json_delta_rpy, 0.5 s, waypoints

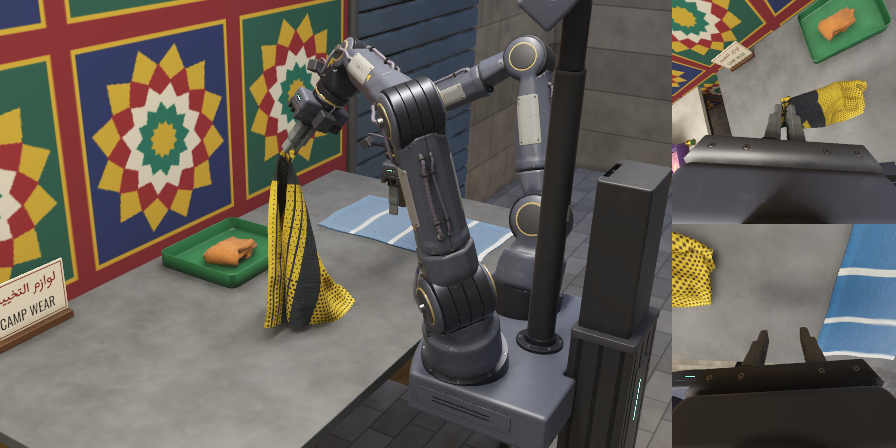R 431 -250 974, 0 -1 -100, 15 -99 1, 45. L 486 99 1202, 55 20 -81, -36 -82 -45, 7. Base. Camera -469 1388 1714, 51 -77 -39, -83 -55 1

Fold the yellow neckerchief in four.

{"right": {"position": {"x": 3.3, "y": 78.1, "z": -4.8}, "rotation": {"roll": 0.1, "pitch": -0.2, "yaw": -7.2}}, "left": {"position": {"x": 5.0, "y": 125.4, "z": -78.4}, "rotation": {"roll": -0.4, "pitch": 2.9, "yaw": 0.4}, "grip": 0.04}, "base": {"forward": 0.0, "left": 0.1, "turn_left": 0.0}}
